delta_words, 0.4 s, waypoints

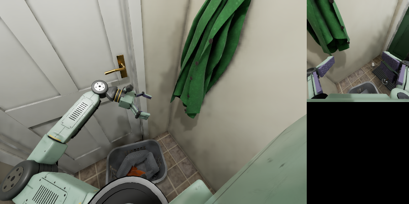R -18 406 386, 91 40 -6, -9 5 -100, 117. Head -30 44. Camera 1328, 0 69 72, 100 0 0

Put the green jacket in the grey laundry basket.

R right 29 up 104 away 19 ccw 7 tipright 11
